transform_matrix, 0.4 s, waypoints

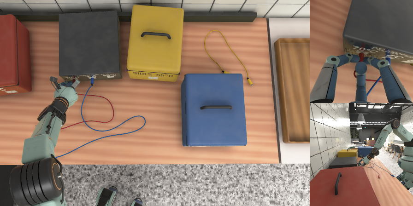R 546 399 48, 67 21 -71, 24 -97 -6, 13, tips 0 -13 139, 2 10 144, 18 -11 96. Base. Camera 414 -34 1192, 17 6 -98, 41 -91 2
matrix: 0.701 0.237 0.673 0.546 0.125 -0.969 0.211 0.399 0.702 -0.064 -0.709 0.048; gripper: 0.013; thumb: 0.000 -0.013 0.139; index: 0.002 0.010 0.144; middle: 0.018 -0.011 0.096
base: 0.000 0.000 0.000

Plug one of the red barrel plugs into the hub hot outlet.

matrix: 0.703 0.262 0.661 0.548 0.145 -0.963 0.226 0.399 0.696 -0.063 -0.715 0.047; gripper: 0.000; thumb: 0.000 -0.004 0.134; index: 0.000 -0.005 0.140; middle: 0.018 -0.011 0.095
